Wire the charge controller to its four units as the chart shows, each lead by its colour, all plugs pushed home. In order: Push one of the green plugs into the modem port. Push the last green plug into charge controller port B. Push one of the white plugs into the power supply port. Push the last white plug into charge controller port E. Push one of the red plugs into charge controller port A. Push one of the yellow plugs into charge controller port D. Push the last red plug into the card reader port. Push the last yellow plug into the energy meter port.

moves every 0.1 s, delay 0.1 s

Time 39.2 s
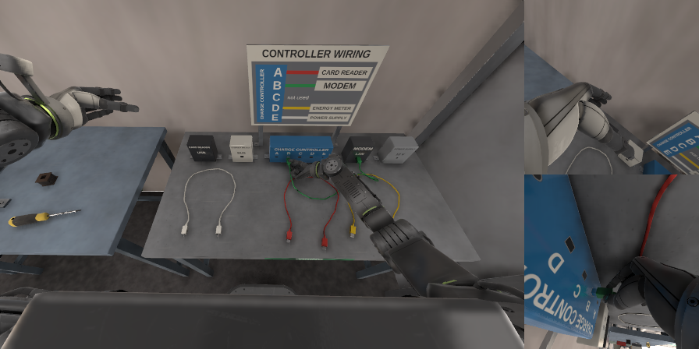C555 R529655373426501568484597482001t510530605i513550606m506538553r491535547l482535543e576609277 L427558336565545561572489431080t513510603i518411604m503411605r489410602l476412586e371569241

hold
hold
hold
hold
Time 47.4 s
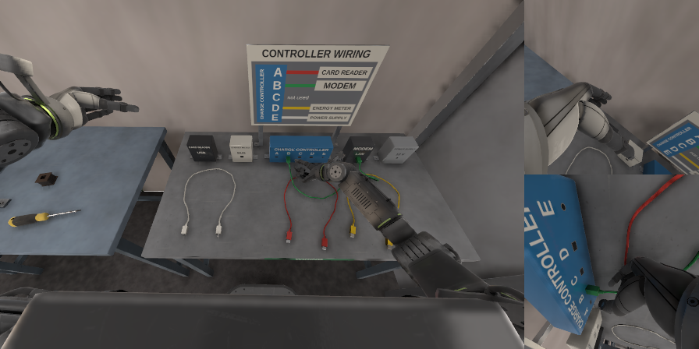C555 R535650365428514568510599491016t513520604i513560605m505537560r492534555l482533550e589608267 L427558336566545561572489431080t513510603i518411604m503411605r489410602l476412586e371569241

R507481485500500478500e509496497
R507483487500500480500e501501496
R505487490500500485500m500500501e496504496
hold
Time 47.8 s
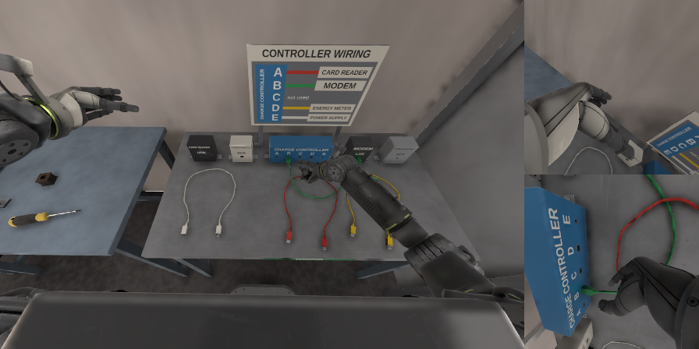C555 R538645360433531568533594490016t513520604i513559605m505537562r492534556l482533550e591608266 L427558336566545561572489431080t513510603i518411604m503411605r489410602l476412586e371569241

hold
hold
hold
hold
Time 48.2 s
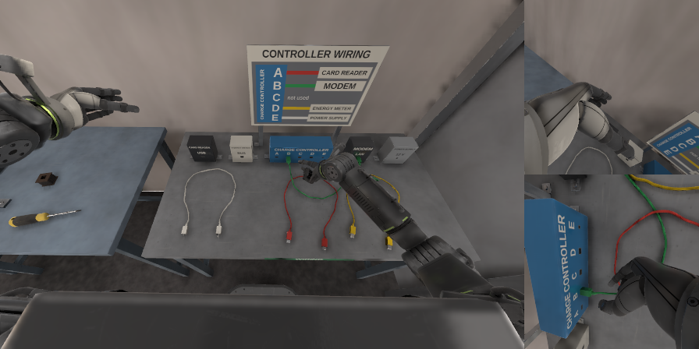C555 R538644360435534568538592490016t513520604i513559605m505537562r492534556l482533550e591608265 L427558336566545561572489431080t513510603i518411604m503411605r489410602l476412586e371569241

hold
hold
R500500499
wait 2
B500503500
B500512500
B500525500
B500538500
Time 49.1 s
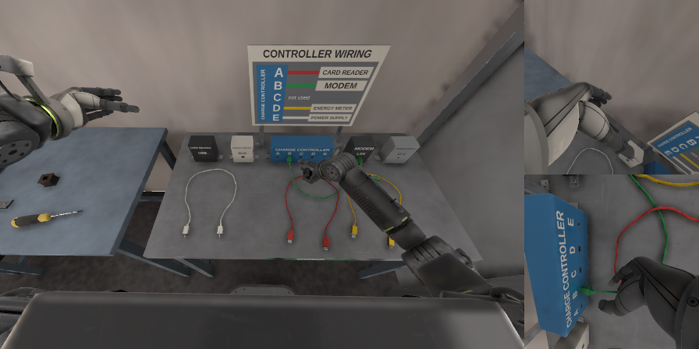C555 R537644360435534568537592490016t513520604i513559605m505537562r492534556l482533550e588608265 L427557336565545561572489431080t513510603i518411604m503411605r489410602l476412586e369569241

B499548500
R495498499 B499554500
B499556500
B500554500
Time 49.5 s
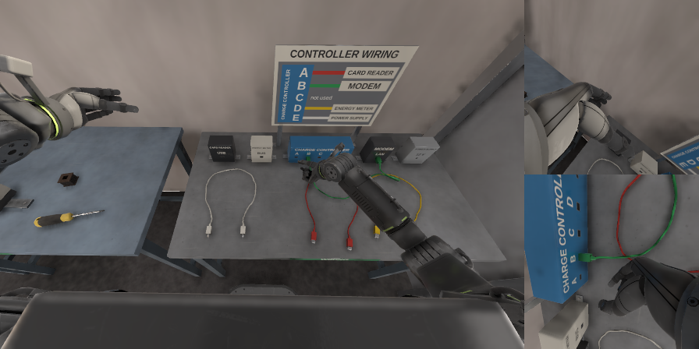C555 R538644360435534568538592490016t513520604i513559605m505537562r492534556l482533550e591608265 L427558336566544561572489431080t513510603i518411604m503411605r489410602l476412586e372569241

B500548500
B500540500
B500530500
B500517500
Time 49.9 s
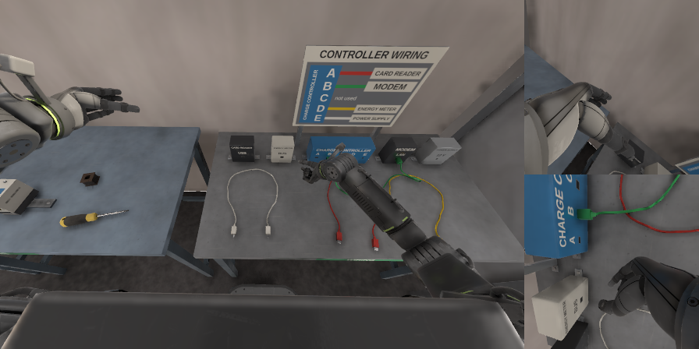C555 R539644360435534568538592490016t513520604i513559605m505537562r492534556l482533550e592608265 L428558336566544561572489431080t513510603i518411604m503411605r489410602l476412586e373568241

hold
hold
hold
hold
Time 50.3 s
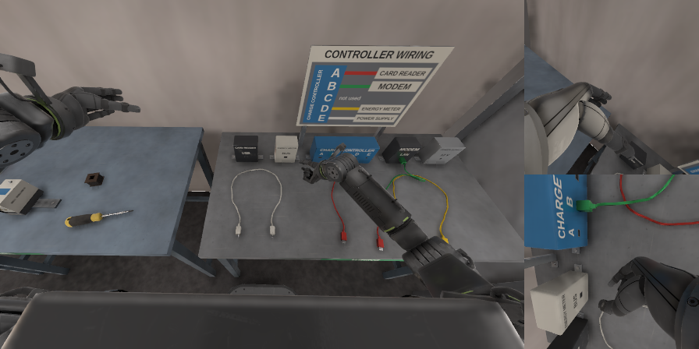C555 R538644360435534568538592490016t513520604i513559605m505537562r492534556l482533550e590608265 L427558336565545561572489431080t513510603i518411604m503411605r489410602l476412586e370568241

hold
hold
hold
hold
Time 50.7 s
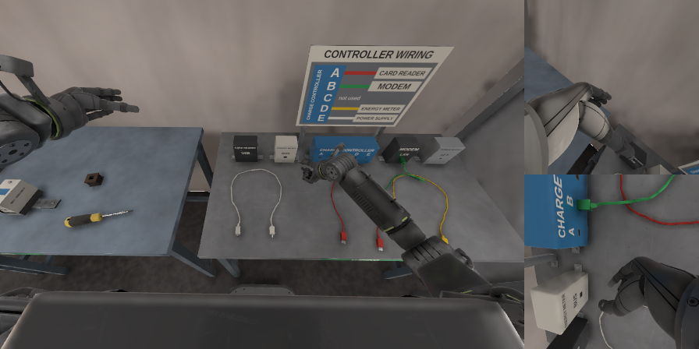C555 R538644360435534568538592490016t513520604i513559605m505537562r492534556l482533550e591608265 L427558336566545561572489431080t513510603i518411604m503411605r489410602l476412586e372569241

hold
R499500497502497498500t500498500i500502500e496504497
R495499495505493496500e494507494
R491499493508488493500e496506493
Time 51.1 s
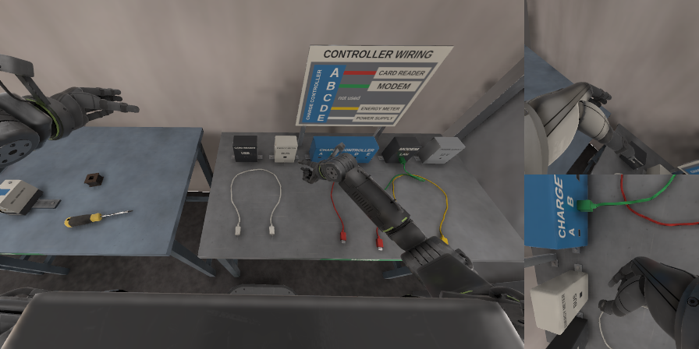C555 R537644359433534566540591493017t513518604i513560605m505537562r492534556l482533550e590609264 L427558336565545561572489431080t513510603i518411604m503411605r489410602l476412586e371569241

R489499491510485491500
R488500490511483490500
R488500489512482489500
R487500489513482489500
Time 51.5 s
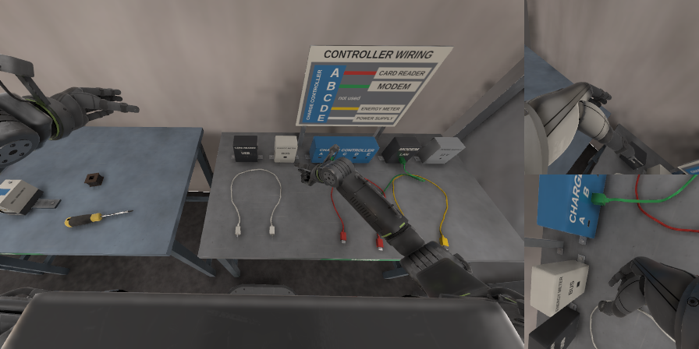C555 R533644356426535558549586511019t513518604i513561605m505537562r492534556l482533550e590610262 L427558336566545561572489431080t513510603i518411604m503411605r489410602l476412586e371569241

R487499489513481489500
R486499489512481489500
R487499489512481489500
R487499489512481489500
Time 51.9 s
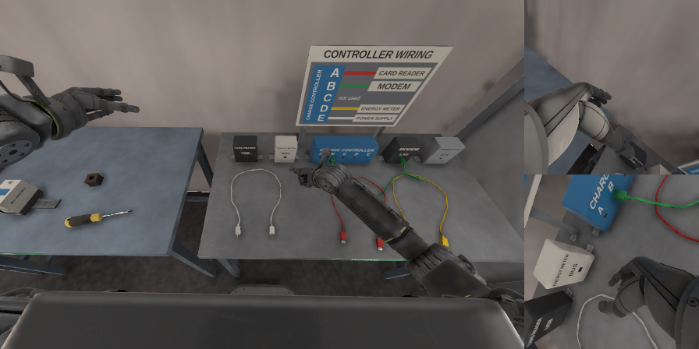C555 R528644353420537547555577534019t513518604i513561605m505537562r492534556l482533550e592609261 L427558336566545561572489431080t513510603i518411604m503411605r489410602l476412586e371569241

R487499489512482489500
R486499489513482489500
R486499489513481489500e507494503
R486498489512481489500
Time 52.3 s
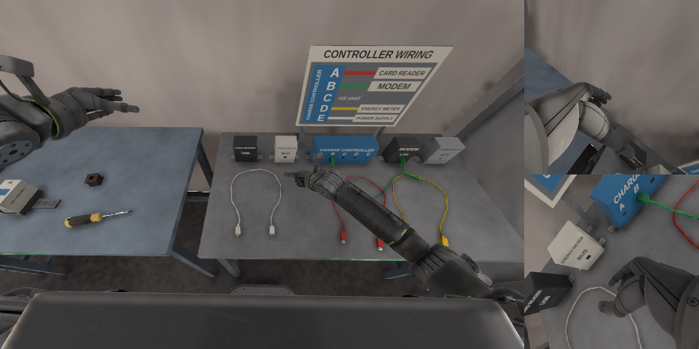C555 R523644349416542535555563555019t513518604i513561605m505537562r492534556l482533550e594608261 L427558336566545561572489431080t513510603i518411604m503411605r489410602l476412586e371569241

R487498489512481490500
R486499489512482490500
R486499489512482489500
R486498489512481489500
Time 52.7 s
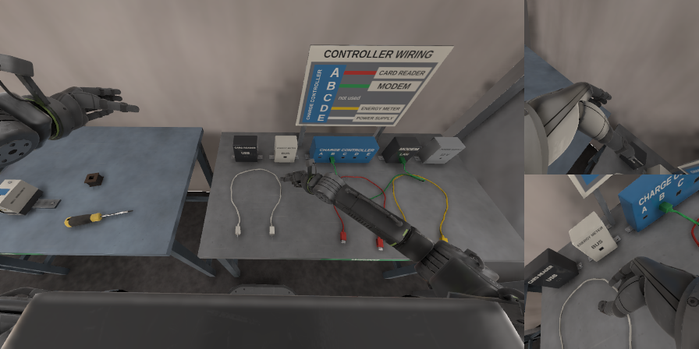C555 R519644345416548524548548573019t513518604i513561605m505537562r492534556l482533550e595606262 L427558336565545561572489431080t513510603i518411604m503411605r489410602l476412586e371569241

R486498489512481489500
R486499489513481489500
R486499489513481489500
R486499489512481489500
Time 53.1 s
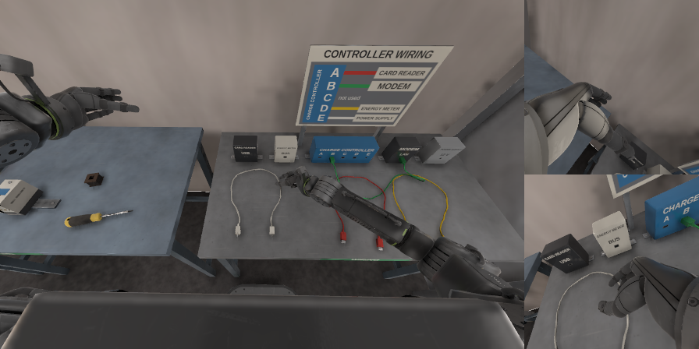C555 R514644342419557513536531588019t513518604i513561605m505537562r492534556l482533550e596605264 L427558336566545561572489431080t513510603i518411604m503411605r489410602l476412586e371569241

R485498488512482489500
R485498488512482489500
R485498488512482489500e501492511
R485498489512481489500
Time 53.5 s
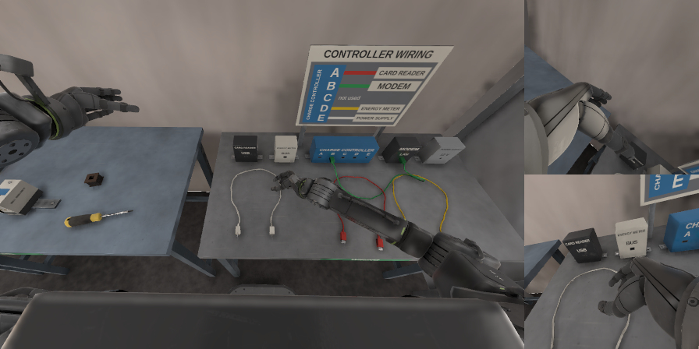C555 R509644338425566505520515597019t513518604i513561605m505537562r492534556l482533550e596603266 L427558336565545561572489431080t513510603i518411604m503411605r489410602l476412586e371569241

R486499489512481490500
R486499489510480492500
R486499489508479494500
R486499489505477496500
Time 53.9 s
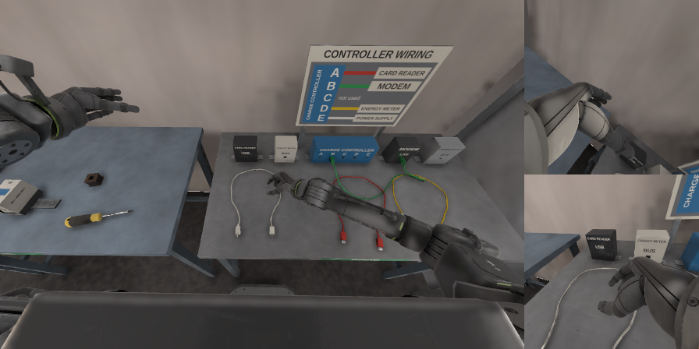C555 R504644335431573498499503600019t513518604i513561605m505537562r492534556l482533550e597600271 L427558336565545561572489431080t513510603i518411604m503411605r489410602l476412586e371569241

R486499489503476498500
R485499490501475499500
R485499490500475500500
R485499490500475501500e488451548
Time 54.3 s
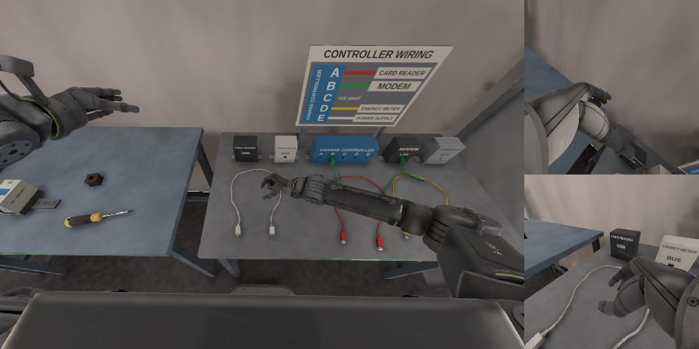C555 R499644331436574481472500596019t513518604i513561605m505537562r492534556l482533550e596591281 L427558336565545561572489431080t513510603i518411604m503411605r489410602l476412586e371569241

R484500489500475501500e476433559
R486501490500476500500e455413569
R490501494500478499500e436408566
R494501497501479498500e428421552
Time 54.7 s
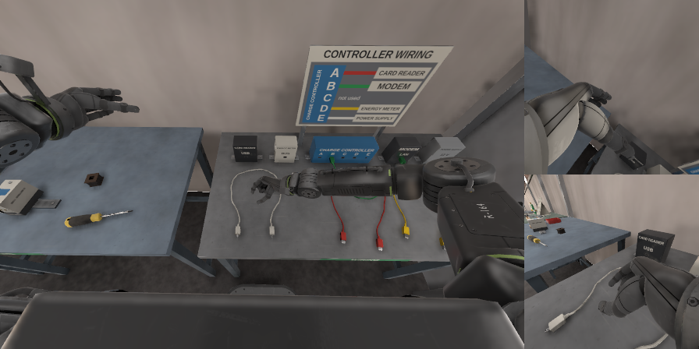C555 R492645326442573464447499584019t513518604i513561605m505537562r492534556l482533550e586569300 L427558336565545561572489431080t513510603i518411604m503411605r489410602l476412586e371569241

R494501496501477498500e434446534
R491502493500475498500e444470520
R489503489499474498500e454488512
R487504488499474499500e462499507
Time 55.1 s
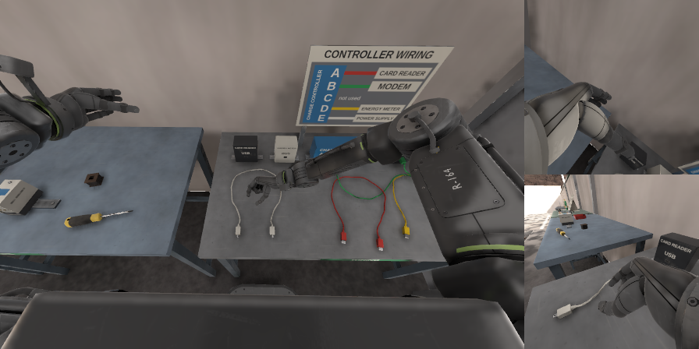C555 R490646324454574451427499568019t513518604i513561605m505537562r492534556l482533550e567556309 L427558336565545561572489431080t513510603i518411604m503411605r489410602l476412586e372569241

R486506488500475499500e465508505
R486507489500475499500e467513503
R486507489500475499500e469516501
R486508489500475500500e470521499
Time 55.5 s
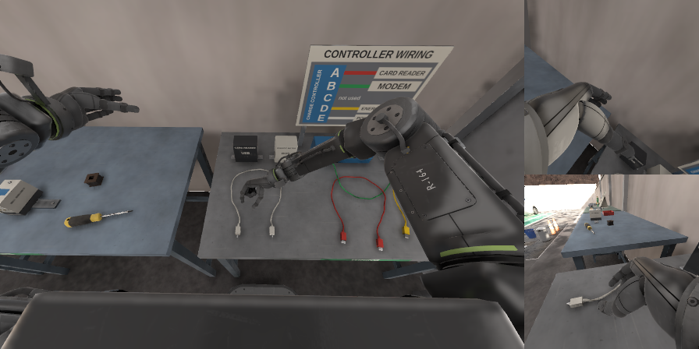C555 R486647321470574440410500545019t513518604i513561605m505537562r492534556l482533550e557559310 L427558336565545561572489431080t513510603i518411604m503411605r489410602l476412586e372569241

R486509489500475500500e470525497
R487510490500475500500e471527494
R487510491500476500500e470531492
R489510492500478500500e471531490
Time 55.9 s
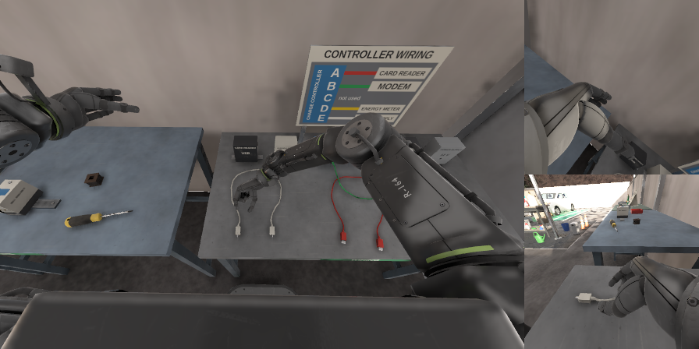C555 R482651318488574434402500518019t513518604i513561605m505537562r492534556l482533550e548567309 L427558336565545561572489431080t513510603i518411604m503411605r489410602l476412586e372569241

R490510492500480500500e471530488
R492510492501485500500e476526490
R492510492501491500500e483522491
R494508494
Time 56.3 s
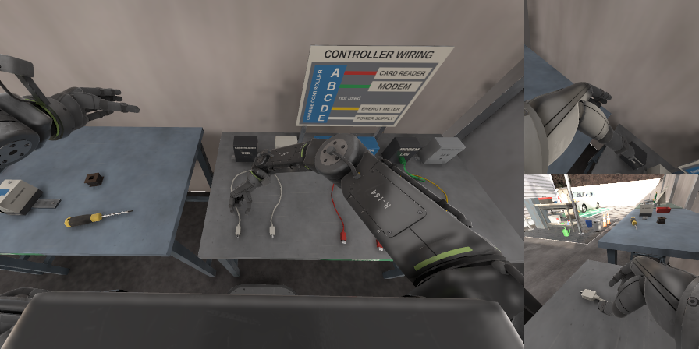C555 R479654315501574433400500499019t513518604i513561605m505537562r492534556l482533550e540575306 L427558336565545561572489431080t513510603i518411604m503411605r489410602l476412586e372569241

R497504496500498500500
hold
hold
hold
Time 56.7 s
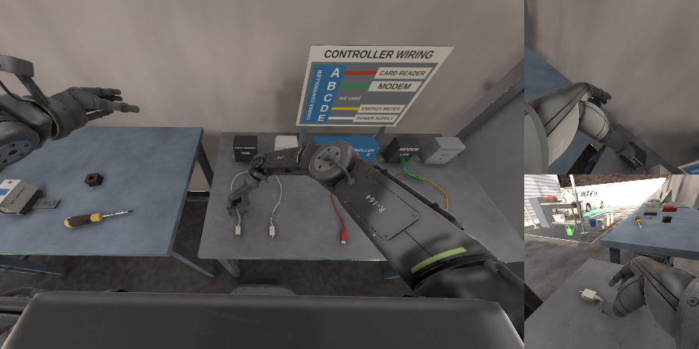C555 R478655315502574433400500497019t513518604i513561605m505537562r492534556l482533550e539577305 L427558336566545561572489431080t513510603i518411604m503411605r489410602l476412586e372569241

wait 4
R502500499
hold
hold
hold
R502501493500503499500t500502500i500499500
R502503487500506498500t500503500i500498500
R502507480500510496500t500508499i500493499m500500498r500500498l500500498e523494505
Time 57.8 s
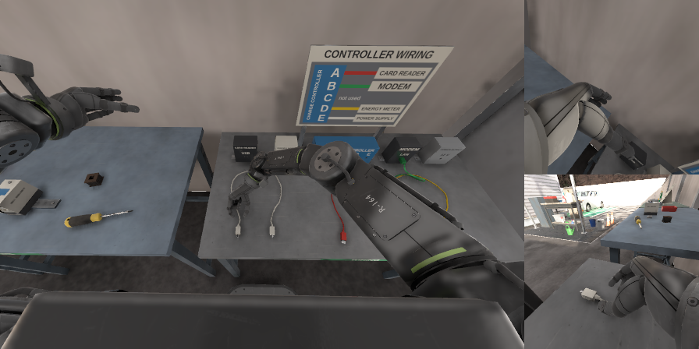C555 R478656314501574433400501499018t513518604i513560605m505537562r492534556l482533550e540576305 L427558336566545561572489431080t513510603i518411604m503411605r489410602l476412586e372569241

R502510476501512496500t500501500i500499500m499500500r499500500l501500500e527497504
R502512477501511496500t500504499i500495499m500500499r500500499l500500499e525504501
R502512481501508498500t500498501i500501501m500500501r500500501l500500501e517509499
R501510487e510511497
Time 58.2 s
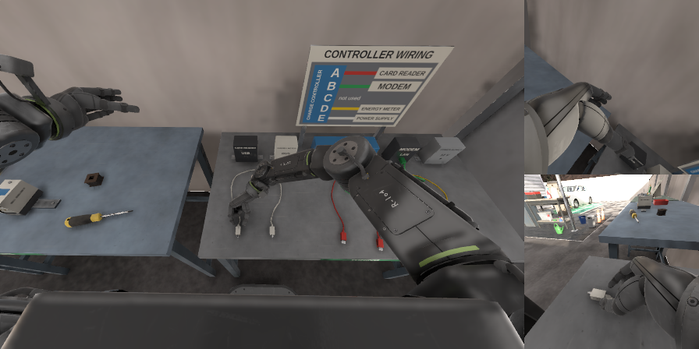C555 R478659307497574433401505511011t513523604i513556605m505537561r492534555l482533549e548576306 L427558336566545561572489431080t513510603i518411604m503411605r489410602l476412586e372569241

R501508491500502500500e506511496
Rt500499500e503508497
R501502497
hold
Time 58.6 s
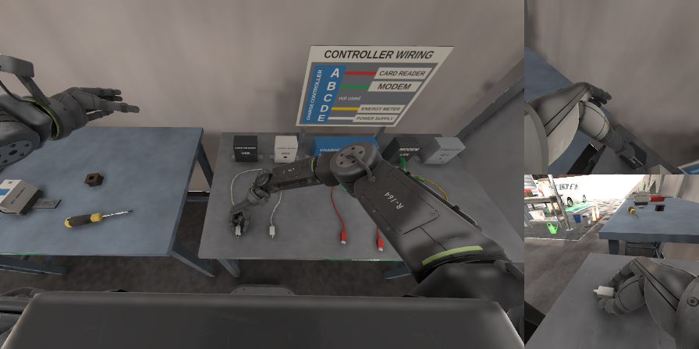C555 R478662305495574433401506513014t513521605i513558606m505536562r492534555l482533550e550579305 L427558336566545561572489431080t513510603i518411604m503411605r489410602l476412586e372569241

hold
hold
Rt500506500i500493500
hold
Ri500493500
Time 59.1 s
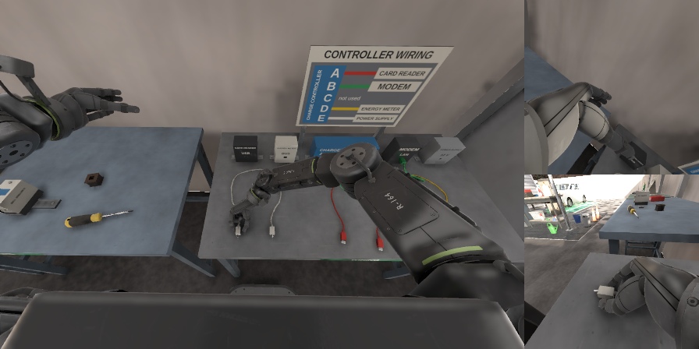C555 R478662305495574433401506513008t513524605i513554606m505537562r492534555l482533550e550579305 L427558336566545561572489431080t513510603i518411604m503411605r489410602l476412586e372569241

Rt500505500i501492499
Rt500504499i501493498
Rt501510497i502488496m500500498r500500498l500500498
Rt502517494i503484493m500500497l501500498
